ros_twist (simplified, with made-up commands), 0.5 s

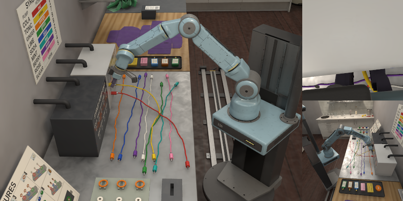R 506 -503 141, 30 -30 -91, -70 -71 0, 16. Base. Camera 1356 788 1128, -53 -62 -58, -74 67 -3

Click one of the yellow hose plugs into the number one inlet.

twist: {linear: {x: -0.002, y: 0.005, z: 0.009}, angular: {x: 0.00, y: 0.00, z: 0.00}}
gripper: {position: 0.030}
cmd_vel: {linear: {x: 0.000, y: 0.000}, angular: {z: 0.000}}
